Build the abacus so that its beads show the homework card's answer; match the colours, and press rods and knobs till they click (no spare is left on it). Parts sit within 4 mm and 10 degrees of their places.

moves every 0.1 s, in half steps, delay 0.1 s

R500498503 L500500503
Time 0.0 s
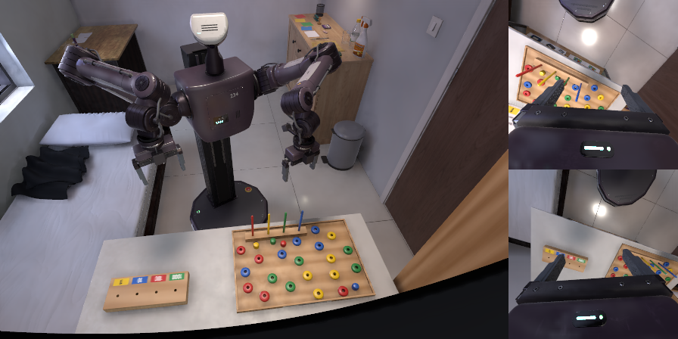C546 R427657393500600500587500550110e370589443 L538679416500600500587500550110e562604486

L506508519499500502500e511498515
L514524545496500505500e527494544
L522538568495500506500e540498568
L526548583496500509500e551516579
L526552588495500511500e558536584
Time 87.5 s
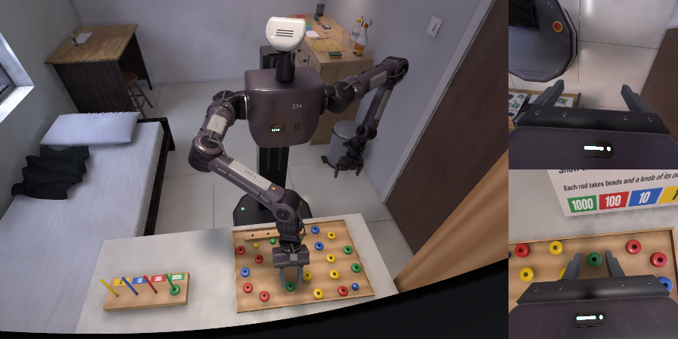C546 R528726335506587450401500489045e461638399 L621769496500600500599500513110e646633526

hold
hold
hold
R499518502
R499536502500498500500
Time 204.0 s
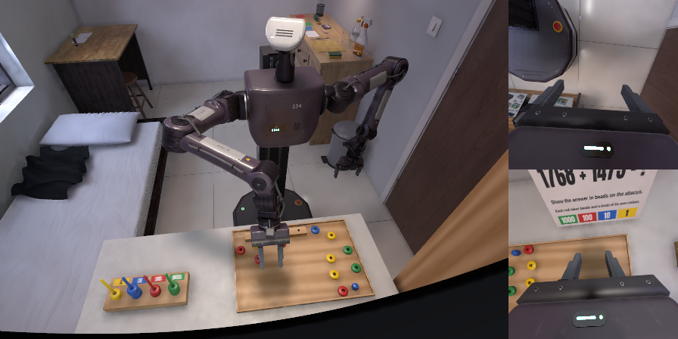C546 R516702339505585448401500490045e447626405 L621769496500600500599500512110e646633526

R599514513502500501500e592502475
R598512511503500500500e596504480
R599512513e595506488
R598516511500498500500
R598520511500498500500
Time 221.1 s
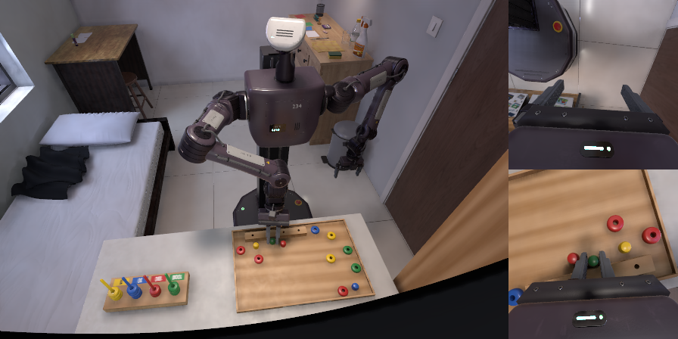C546 R514732376497587451400500506022e455630401 L621769497500600500599500512110e646633526

hold
R493482500
R486454495
R475434487
R458424477500498500500
R442424468
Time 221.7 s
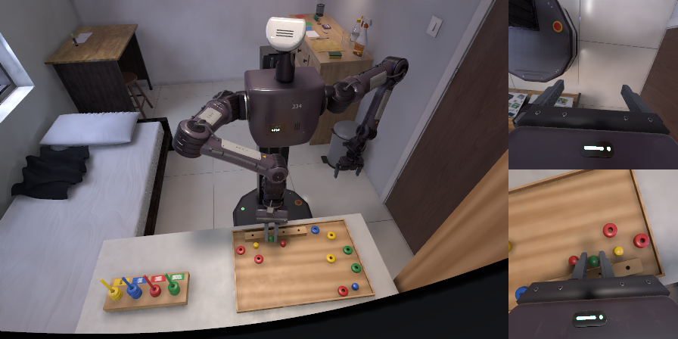C546 R510722374497587451400500506022e446624406 L621770496500600500599500512110e646633526

R433430464e422470547
R429438458e428478549
R426442456500498500500e431488551
R426448456
R424450455
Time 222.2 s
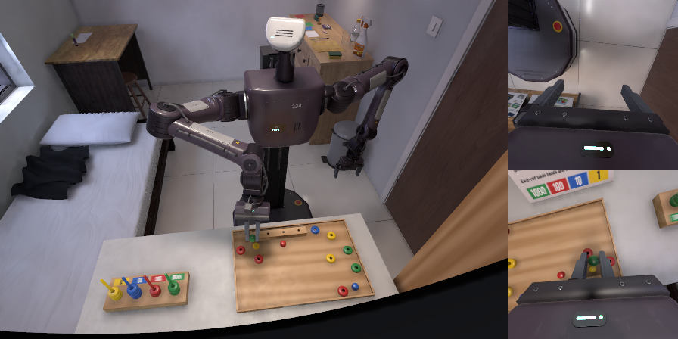C546 R492704362498587451400500504022e425619419 L621769496500600500599500512110e646633526

R420452454
R420452454499498502500
R420454454
R419456451498498499500e475502531
R418460453
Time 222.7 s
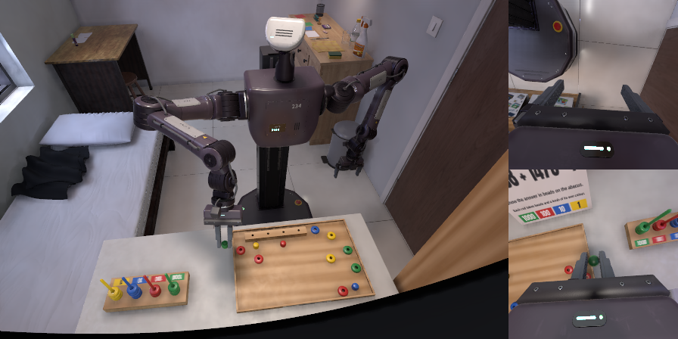C546 R472692350498587451400500503022e415621428 L620769496500600500599500513110e646633526

R418462453
R416464452499498502500
R418466450
R416474452
R416486452500500500500
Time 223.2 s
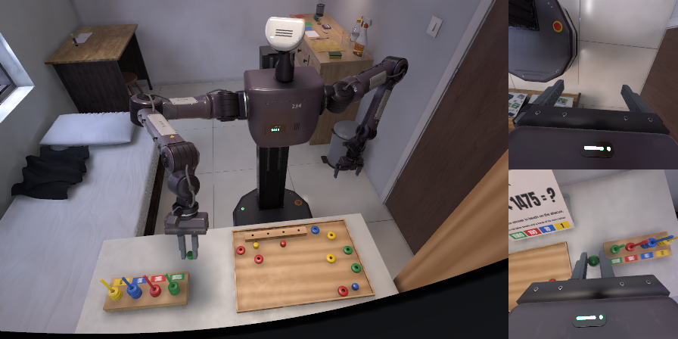C546 R449682336500587450400500501022e411622433 L620769496500600500599500513110e646633526

R426504456500498500500e507498490
R443524469
R466532483
R485532494
R496522499
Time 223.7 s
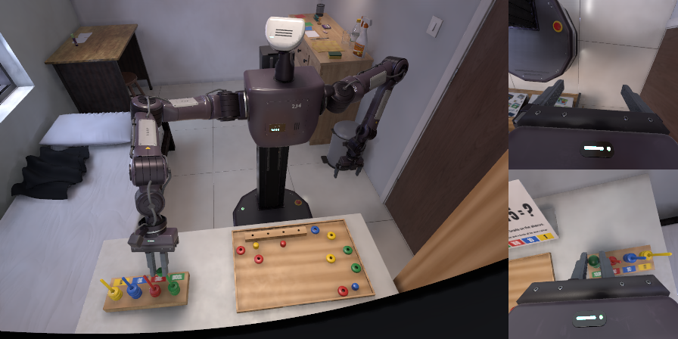C546 R432686325500587451400500500022e412624431 L620769496500600500599500512110e646633526

R500514503
R503510502
R502508501
R500506503
hold
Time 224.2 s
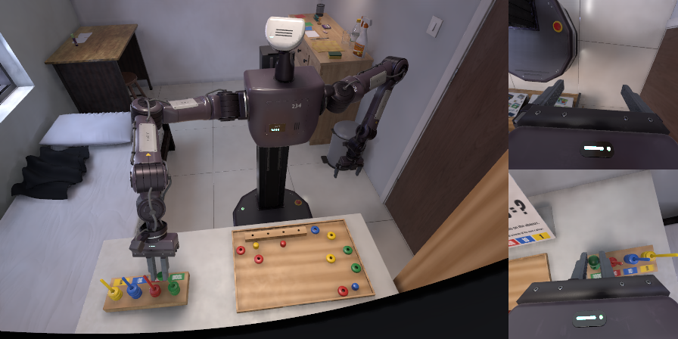C546 R432690325500587450400500500022e412625431 L620769496500600500599500513110e646633526

hold
R499498502
hold
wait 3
R502498504
hold
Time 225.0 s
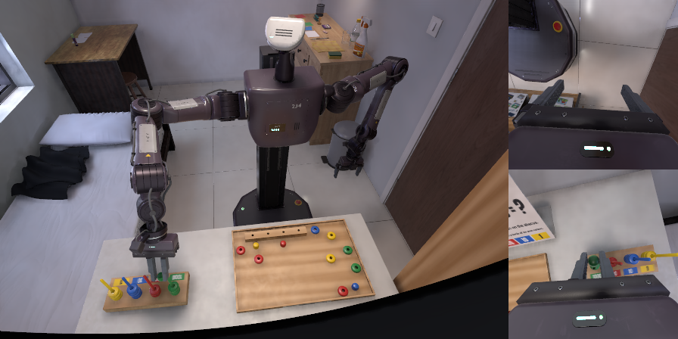C546 R432690325500587450400500500022e412625431 L620769496500600500599500512110e646633526

hold
hold
R502502514
R503506527e484520515
R502510524
R501514513
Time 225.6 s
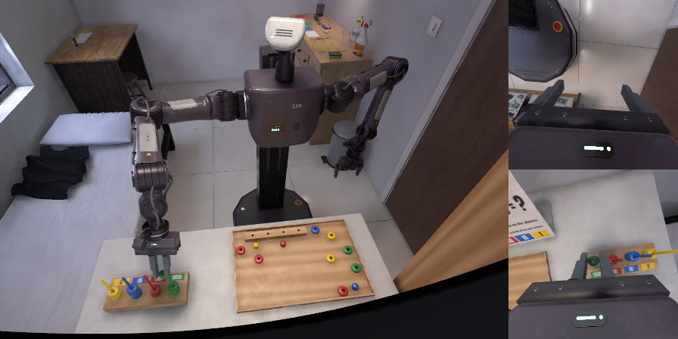C546 R432691329500587450400500500022e409628434 L620769496500600500599500512110e646633526

R500516503
R502514501
R502506501
hold
hold
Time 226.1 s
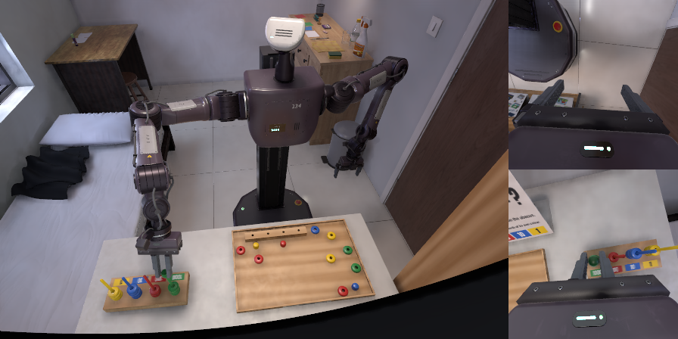C546 R432695329500587451400500500022e409629434 L620769496500600500599500512110e646633526

hold
hold
R500500500
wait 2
R502498501
hold
R502500501
R502506501
R500512500
R501514498
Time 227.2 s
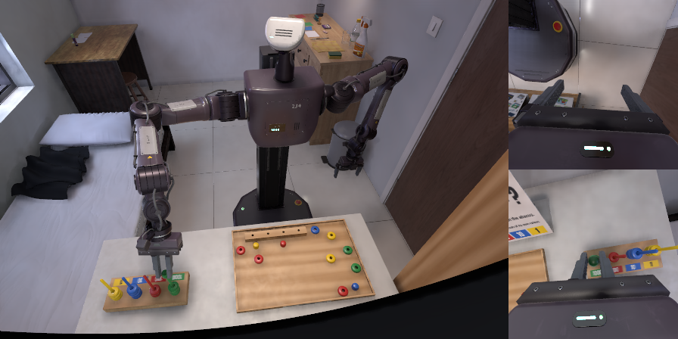C546 R432696329500587451400500500022e409629434 L620769497500600500599500512110e646633526

R501514498
hold
hold
R500508500
R502504501
R502498501
